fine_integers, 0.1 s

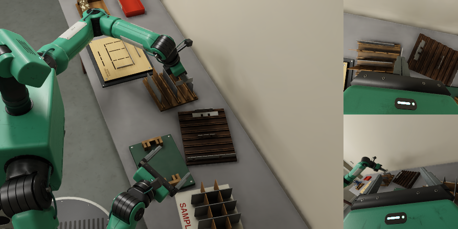R 491 -154 291, 68 72 -10, 66 -67 -33, 110. L 607 356 154, 42 10 -90, 24 -97 0, 0. Base. Camera 380 -934 1399, 9 66 -75, 99 -13 1
49120,-15374,29075,-18520,-4524,-14507,11000,60728,35577,15447,-29925,-3649,-6727,37,0,0,0

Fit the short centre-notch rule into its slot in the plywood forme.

49102,-15355,29061,-18517,-4520,-14518,11000,57516,40402,15447,-29913,-3646,-6685,0,1,-3,0
